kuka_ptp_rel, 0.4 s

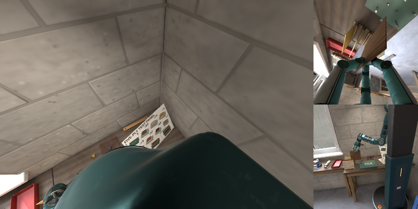R joints -62 8 106 -28 -76 -101, 313 396 251, 3 48 -88, -99 13 4, 0, tips 0 -10 152, 5 3 151, -5 3 151. Torso joints 835. Base. Camera 83 -47 968, 41 -37 -83, -66 -75 0

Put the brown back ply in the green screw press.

PTP_REL {A1 17.50, A2 -3.73, A3 5.99, A4 17.69, A5 -11.39, A6 -16.60}
GRIP(27.8)
